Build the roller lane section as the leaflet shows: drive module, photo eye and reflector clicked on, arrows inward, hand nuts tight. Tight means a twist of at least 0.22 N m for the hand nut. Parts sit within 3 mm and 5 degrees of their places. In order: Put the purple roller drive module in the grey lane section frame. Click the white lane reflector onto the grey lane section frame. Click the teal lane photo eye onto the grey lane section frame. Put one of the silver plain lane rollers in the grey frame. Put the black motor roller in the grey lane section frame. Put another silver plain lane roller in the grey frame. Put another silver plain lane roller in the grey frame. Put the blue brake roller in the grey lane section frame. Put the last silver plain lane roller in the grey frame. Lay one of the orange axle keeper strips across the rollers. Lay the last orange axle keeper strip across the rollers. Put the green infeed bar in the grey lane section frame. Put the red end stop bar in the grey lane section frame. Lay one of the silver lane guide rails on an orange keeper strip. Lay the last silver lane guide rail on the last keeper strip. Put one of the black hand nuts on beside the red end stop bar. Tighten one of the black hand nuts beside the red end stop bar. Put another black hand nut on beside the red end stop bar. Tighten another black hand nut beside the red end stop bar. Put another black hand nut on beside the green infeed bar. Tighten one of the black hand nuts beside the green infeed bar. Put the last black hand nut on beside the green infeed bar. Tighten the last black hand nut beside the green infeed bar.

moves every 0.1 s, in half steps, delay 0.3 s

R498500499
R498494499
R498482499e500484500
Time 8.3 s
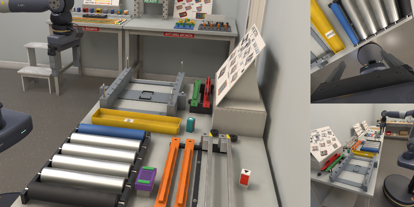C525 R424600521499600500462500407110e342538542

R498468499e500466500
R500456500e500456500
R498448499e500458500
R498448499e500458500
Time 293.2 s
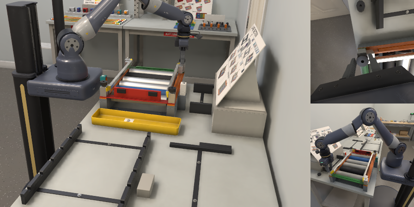C525 R538638677499600499508499400039e467542651

R496498498500392500500
R497498496500392500500
R498498499500390500500
R498498499500394500500
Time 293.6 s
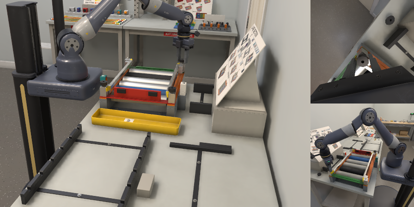C525 R538638677499600499571500430039e467542651

R498498499500392500500
R497498496500392500500
R497498496500392500500
R499496497500392500500
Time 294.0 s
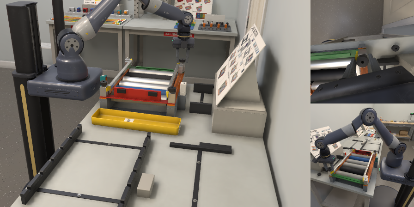C525 R538638677499600499600501503039e467542651

R498496499500398500500
R496498498500436500500
hold
hold
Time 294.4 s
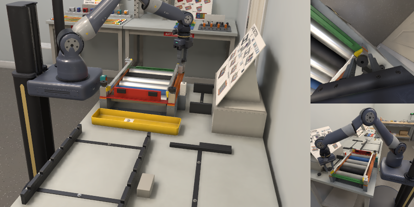C525 R538638677499600499559501581039e467542651

hold
R498498499500512500461
R498498499500528500500
R498498499501560498500
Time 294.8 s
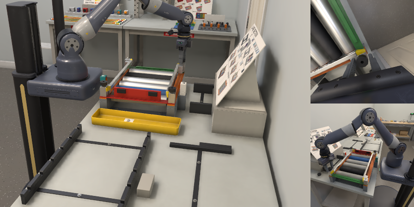C525 R538638677499600499534501594039e467542651

R498498499501592498500
R498498499500606500500
R498498499501608498500
R498498499501608498500
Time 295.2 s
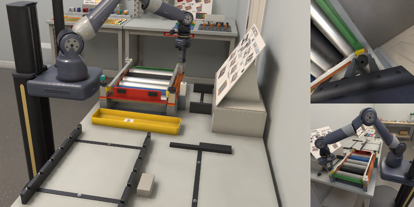C525 R538638677499600499548501588033e467542651

R496498498501608498500
R496498498501608498500
R496498498501610498500
R496498498501610498500
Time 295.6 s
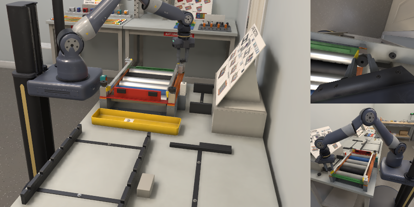C525 R538638677499600499596501528033e467542651

R496498498501608498500
R496498498501608498500
R496498498500608500500
R496498498500608500500
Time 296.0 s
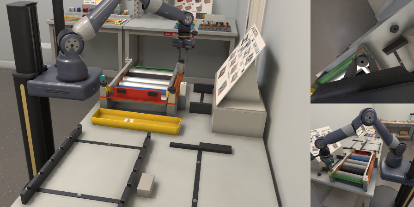C525 R538638677499600499581501441033e467542651

R496498500500608500500
R496498500500608500500
R496498500500608500500
R496498500500608500500
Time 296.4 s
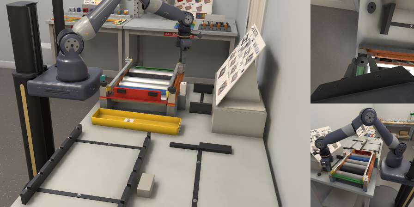C525 R538638677499600500514500401033e467542651

R496498500500608500500
R496498500500608500500
R496498500500610500500
R496498500500610500500
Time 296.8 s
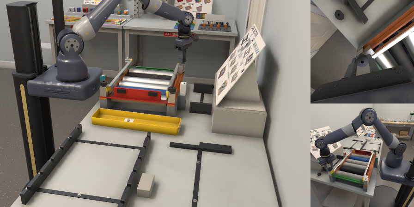C525 R538638676499600500438499422033e467542650

R497498501500608500500
R497498501500606500500
R497498501500608500500
R497498501500610500500
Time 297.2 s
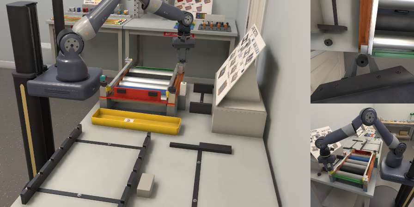C525 R538638676499600500400499492033e467542650

R497498501500602500500
R497498501500562500500
R497498501500522500500
R497498501500504500500
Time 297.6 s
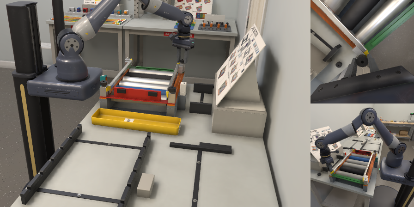C525 R538638676499600500419500558033e467542651

hold
hold
R497498501500486500510
R497498501500470500506
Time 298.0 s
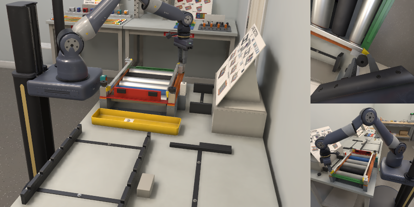C525 R538638676499600499447500584033e467542651

R498498499500438500500
R499498497500408500500
R499498497500394500500
R498498499500392500500
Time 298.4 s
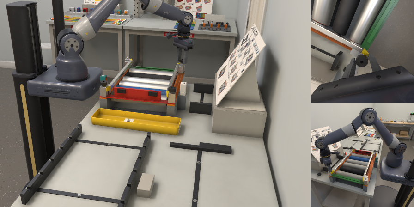C525 R538638677499600500441500581040e467542651

R496498498500390500500
R496498498500390500500
R499498497500390500500
R499498497500392500500
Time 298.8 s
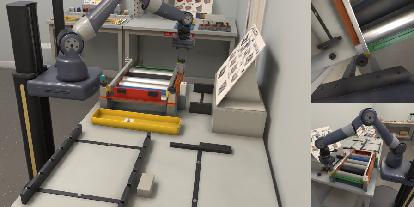C525 R538638677499600499401499517039e467542651

R497498496500392500500
R496498498500392500500
R498498499500392500500
R498498499500392500500
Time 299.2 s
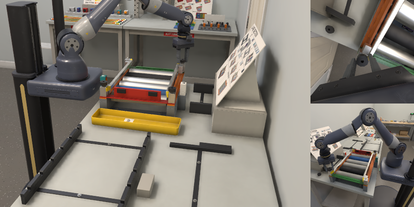C525 R538638677499600499420499440039e467542651

R499498497500390500500
R497498496500392500500
R496498498500392500500
R498498499500392500500
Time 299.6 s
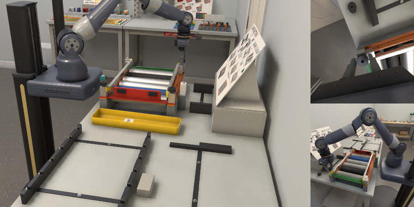C525 R538638677500600499489499401039e467542651

R498498499500392500500
R497498496500392500500
R497498496500392500500
R498496499500390500500
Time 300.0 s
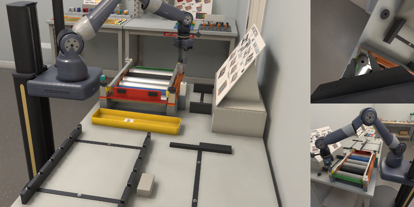C525 R538638677500600500565500424039e467542651

R498498499500390500500
R498498499500390500500
R497498496500392500500
R497498496500394500500
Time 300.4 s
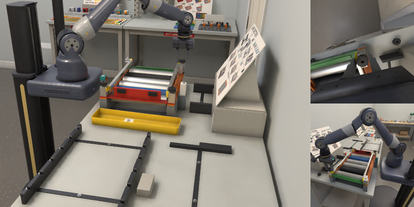C525 R538638677499600500600501494039e467542651

R496498498500390500500
R498498499500398500500
R498498499501436498500
R497498496501478498500
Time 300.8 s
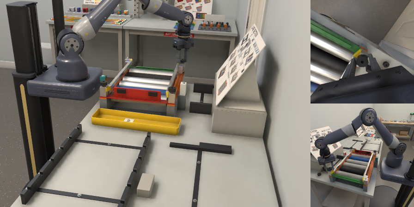C525 R538638677499600500573501568039e467542651

hold
R498498499500500500500
R498498499
R498498499500502500461
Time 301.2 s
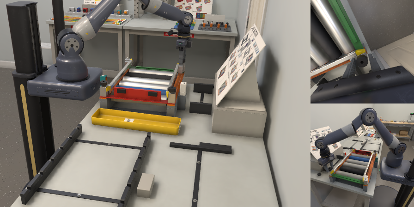C525 R538638677499600500532501595039e467542651

R499498497500512500500
R499498497500528500500
R498498499500560500500
R498498499501592498500
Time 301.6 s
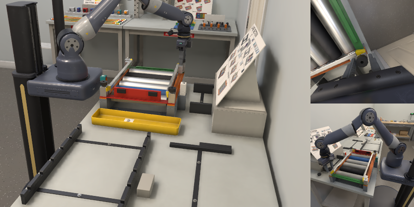C525 R538638677499600499533501595035e467542651

R498498499501606498500
R498498499500608500500
R498498499500608500500
R496498498500608500500
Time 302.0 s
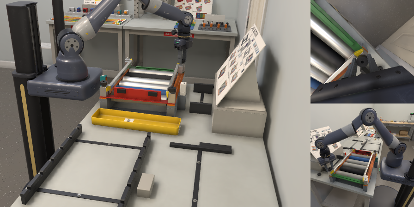C525 R538638677499600499561501579032e467542651

R496498498500608500500
R496498498501608498500
R496498498501608498500
R496498498500608500500
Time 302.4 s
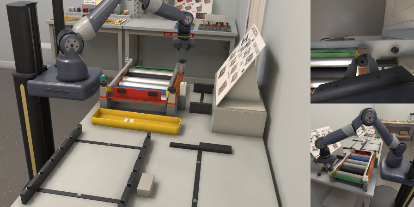C525 R538638677499600499600501510032e467542651

R496498498500608500500
R496498498500608500500
R496498498500610500500
R496498500500608500500
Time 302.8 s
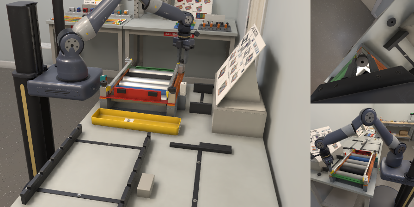C525 R538638677499600500568500427032e467542651

R496498500498608499500
R496498500498608499500
R496498500500610500500
R496498500500608500500
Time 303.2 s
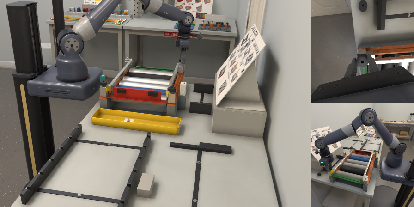C525 R538638677499600500494500400032e467542651

R496498500500606500500
R496498500500608500500
R496498500500608500500
R497498501500608500500
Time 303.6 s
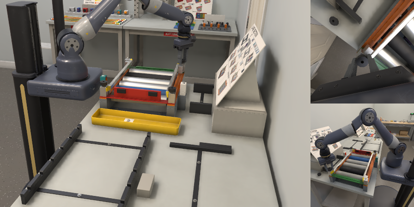C525 R538638676499600500424499435032e467542651

R497498501500610500500
R497498501500608500500
R497498501500608500500
R497498501500600500500
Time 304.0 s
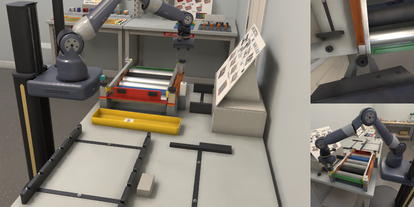C525 R538639676499600500401499511032e467542651

R497498501500564500500
R497498501500524500500
hold
hold
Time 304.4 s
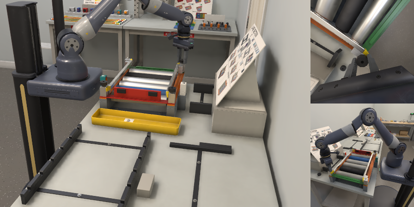C525 R538639676499600499437500578032e467542651

R497498501500488500510
R497498501500470500507
R498498499500438500500
R499498497500408500500
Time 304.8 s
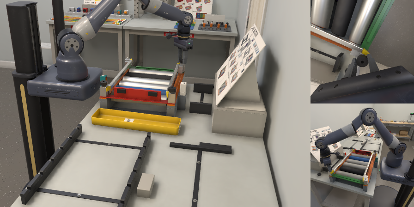C525 R538639676499600499447500585032e467542651

R499498497500392500500
R498498499500390500500
R496498498500392500500
R496498498500392500500
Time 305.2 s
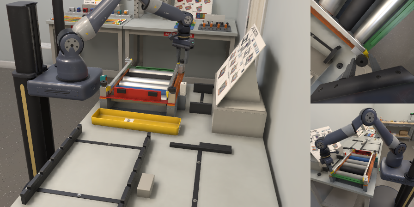C525 R538639677499600499422500563039e467542651

R497498496500392500500
R499498497500392500500
R499498497500392500500
R498498499500392500500
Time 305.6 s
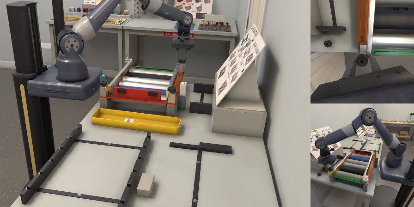C525 R538639677499600499403499476039e467542651

R496498498500390500500
R496496498500392500500
R498496499500390500500
R499498497500390500500
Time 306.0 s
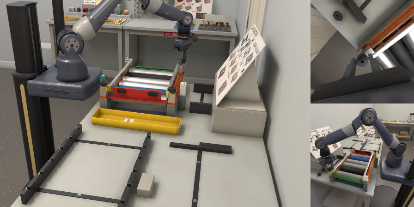C525 R538639677500600499451499413039e467542651

R499500497500390500500
R496498498500392500500
R496498498500392500500
R496498498500390500500
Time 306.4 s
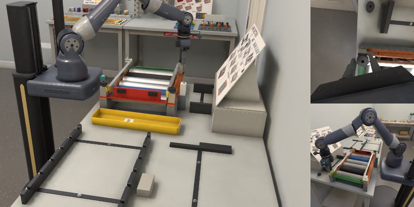C525 R538639677500600499530500405039e467542651

R499498497500390500500
R499498497500392500500
R499498497500390500500
R496498498500390500500
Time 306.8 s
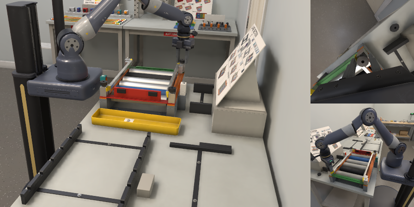C525 R538639677499600500590500457039e467542651

R496498498500390500500
R498498499500390500500
R498498499500392500500
R496498498500400500500
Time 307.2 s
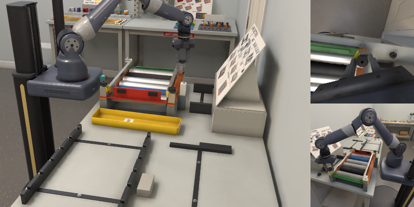C525 R538639677499600500597501526039e467542651

R497498496501436498500
R499498497501476498500
hold
hold
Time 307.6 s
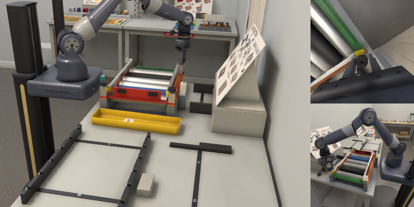C525 R538639677499600499540501591039e467542651

R496498498500512500461
R496498498500530500500
R498496499500560500500
R498496499500586500500
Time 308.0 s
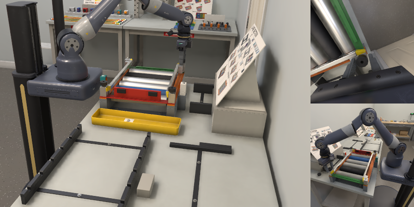C525 R538639677499600500530501595039e467542651

R498496499500598500500
R498496499500602500500
R498496499501604498500
R496496498501604498500
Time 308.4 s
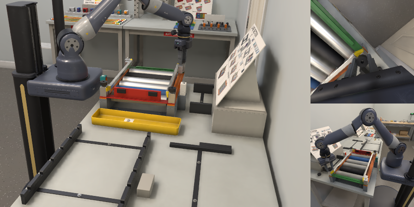C525 R538639677499600499566501575031e467542651

R496496498500602500500
R496496498500602500500
R496496498500602500500
R496496498500602500500
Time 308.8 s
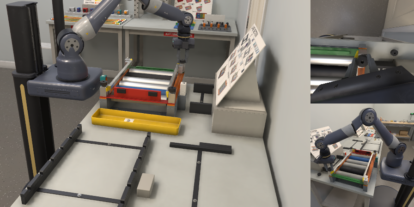C525 R538639677499600500600501508031e467542651

R496498498500604500500
R496498498500602500500
R496498498500602500500
R496498498500602500500
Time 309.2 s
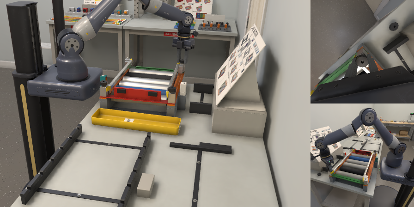C525 R538639677499600499583500444031e467542651

R496498500500602500500
R496496500500602500500
R496496500500602500500
R496496500500602500500
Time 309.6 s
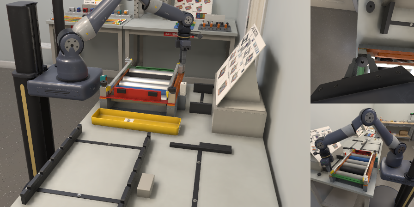C525 R538639677499600500512500401031e467542651

R496498500500602500500
R496498500500598500500
R496496500500582500500
R496496500500564500500
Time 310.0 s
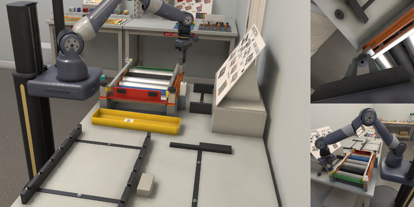C525 R538639676499600500439499420031e467542651

R496498500500556500500
R497498501500554500500
R497498501500556500500
R497498501500556500500
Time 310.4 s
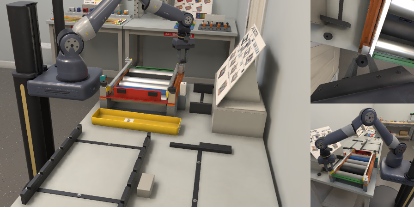C525 R538639676499600500405499469031e467542651

R497498501500556500500
R497498501500554500500
R497498501500536500500
hold
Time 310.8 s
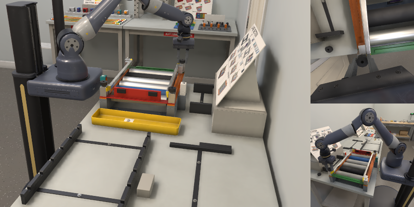C525 R538639676499600500400499506031e467542651

R496498500500510500500
hold
hold
R496498498500506500513
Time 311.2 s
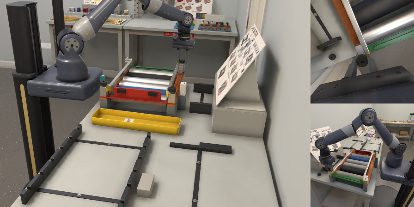C525 R538639677499600500404499528031e467542651

hold
R498496499
R498498499
R498494499
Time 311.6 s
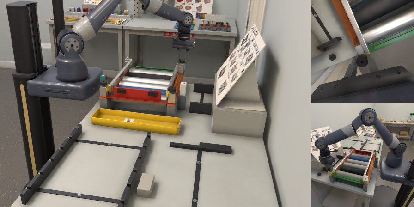C525 R538639677499600499404499529036e467542651

R499476497
R504456495498496499500
R523444489496478500500
R545446484493460501500
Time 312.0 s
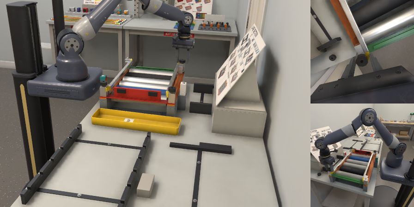C525 R538639677499600499405499531044e467542651

R563470479488442501500
R571496476485428499500
R571514476483420499500
R570522478485418495500
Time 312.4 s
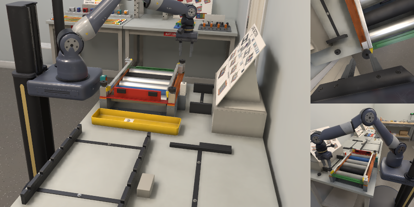C525 R542629676499600497402500520044e468543650

R572536479486418493500
R572548479486420491500
R568568481489432490500
R560586484493446490500
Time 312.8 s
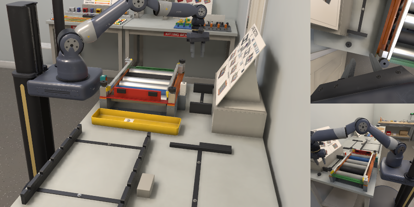C525 R560630671505599486409499460044e477556652

R543592489497464492500
R523582493498482495500
R511566496499492497500
R504548497
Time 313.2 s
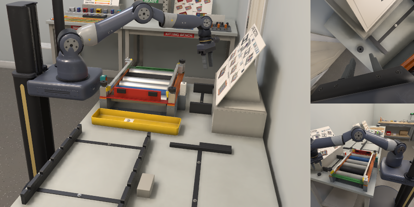C525 R574645667518597485440499420044e484570652

R499522497
hold
R498498499
hold
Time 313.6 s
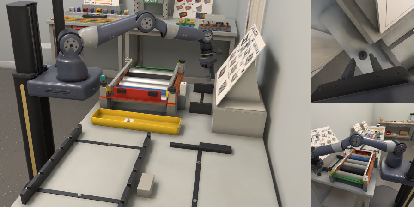C525 R578660666521597486447499415044e487580652

hold
R498514495
R502532492
R503540493
